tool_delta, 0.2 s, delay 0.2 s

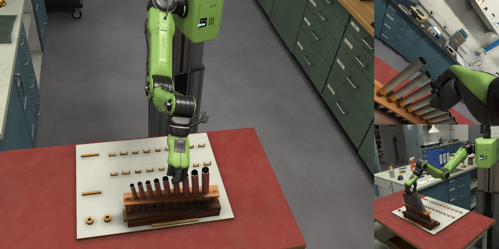R 29 999 828, -17 99 -2, 11 0 -99, 14, tips 15 29 125, 25 57 126, 7 59 125, -10 40 60. Base. Camera 2167, 4 68 73, 100 -6 0

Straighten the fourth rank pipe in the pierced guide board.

R505490498499495492486t500509498i499496499m500496498r500501500 B500500500
